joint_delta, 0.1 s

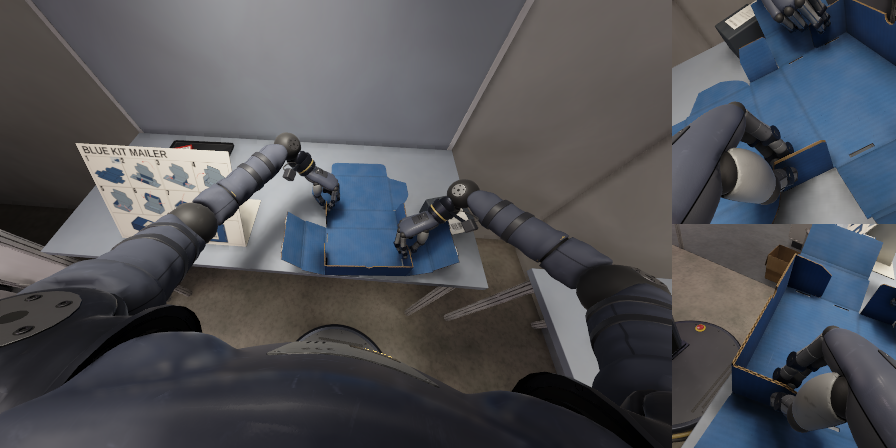R joints 49 40 -71 80 105 -77 -62, 420 -154 51, -38 -4 -92, -14 99 1, 0, tips 14 40 123, 23 51 125, 7 52 126, -10 43 56, -22 42 51. L joints 46 24 -47 64 84 -80 -55, 539 111 68, -26 -3 -97, -13 99 0, 0, tips 15 -41 124, 22 -53 125, 5 -53 125, -10 -43 56, -22 -42 51. Torso joints 753. Base. Camera 118 11 669, 51 8 -86, 16 -99 0

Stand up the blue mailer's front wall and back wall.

R497499498497493507499500t507537479i494478489m498479487r500500500l500500500 L453553502648448567537500t505463478i496520489m499518489r500500500l500500500 B500500500
